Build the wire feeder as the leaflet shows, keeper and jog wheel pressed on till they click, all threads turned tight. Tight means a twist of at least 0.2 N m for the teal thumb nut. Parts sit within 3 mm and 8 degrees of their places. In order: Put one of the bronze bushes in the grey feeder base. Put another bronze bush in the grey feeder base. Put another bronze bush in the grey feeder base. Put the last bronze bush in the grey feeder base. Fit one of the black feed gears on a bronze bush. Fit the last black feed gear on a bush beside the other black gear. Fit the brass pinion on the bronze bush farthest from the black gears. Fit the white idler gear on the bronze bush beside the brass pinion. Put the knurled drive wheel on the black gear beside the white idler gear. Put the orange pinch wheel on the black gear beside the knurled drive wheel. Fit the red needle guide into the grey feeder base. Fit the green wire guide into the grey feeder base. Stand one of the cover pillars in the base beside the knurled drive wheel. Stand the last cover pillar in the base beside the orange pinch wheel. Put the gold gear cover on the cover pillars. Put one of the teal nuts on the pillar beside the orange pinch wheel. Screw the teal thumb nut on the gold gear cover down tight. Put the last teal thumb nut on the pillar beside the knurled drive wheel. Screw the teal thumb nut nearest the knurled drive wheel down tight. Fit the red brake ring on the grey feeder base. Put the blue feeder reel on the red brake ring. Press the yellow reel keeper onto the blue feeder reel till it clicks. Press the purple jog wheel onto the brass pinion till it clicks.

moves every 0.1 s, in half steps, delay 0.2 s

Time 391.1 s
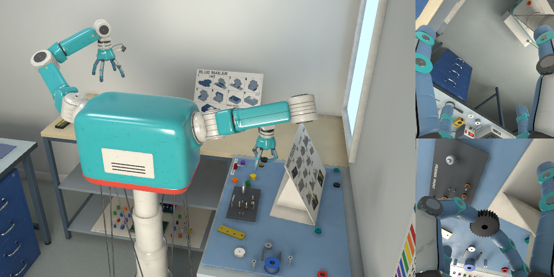C529 R554741628500600500578500437025t500481610i575500622m500519610r424500622e576648571 L379668709500600500598500479126t500573623i573500623m500427623r427500623e322644676

R457580490500524500500e515546561
R461568492500520500500
R471550495500516500500
R479538493500512500500
R489520496
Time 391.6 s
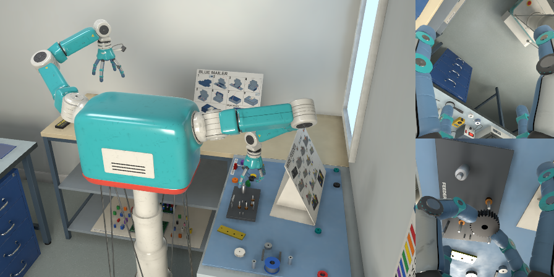C529 R543763627500600500563500422025t500481610i575500622m500519610r424500622e580661586 L379669709500600500598500479126t500573623i573500623m500427623r427500623e322644676

hold
hold
hold
B495500500
B483500500
B470500499
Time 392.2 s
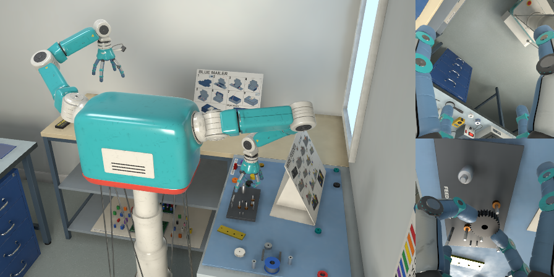C529 R542765626500600500562500421025t500481610i575500622m500519610r424500622e580663587 L379669708500600499598500479126t500573623i573500623m500427623r427500623e322644675

B462500498
B462500498
R500498500500502500500 B471500498
L503502511 B486500498
hold
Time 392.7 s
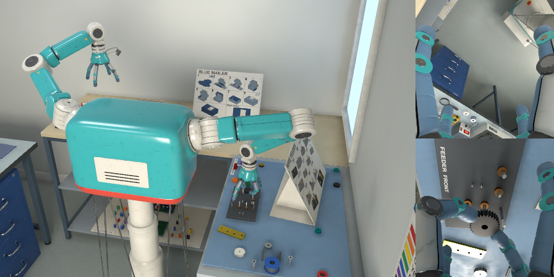C529 R538765608500600500561500421025t500481610i575500622m500519610r424500622e576663570 L375668690500600500598500479126t500573623i573500623m500427623r427500623e318644658

hold
hold
hold
hold
hold
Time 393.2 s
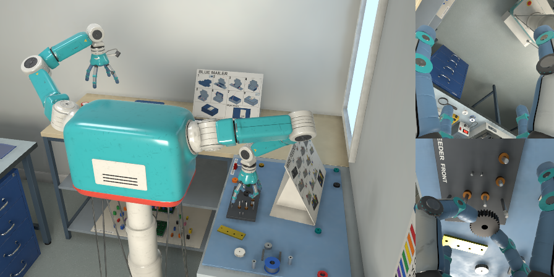C529 R538765607500600500561500420025t500481610i575500622m500519610r424500622e576663568 L375669690500600500598500478126t500573623i573500623m500427623r427500623e318644657

hold
hold
hold
R496494498500502500500
R497496501500504500500
